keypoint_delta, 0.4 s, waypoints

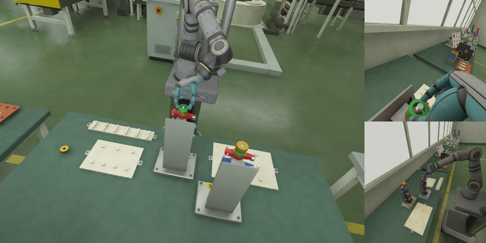R 44 404 535, -3 88 -47, -100 -3 -1, 17, tips 13 19 104, 12 59 105, 5 37 54. Base. Camera 721, 7 66 75, 100 -10 0

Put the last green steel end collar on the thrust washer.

R499510500486501500516502500t500506499i501493499m500500501 B500500500
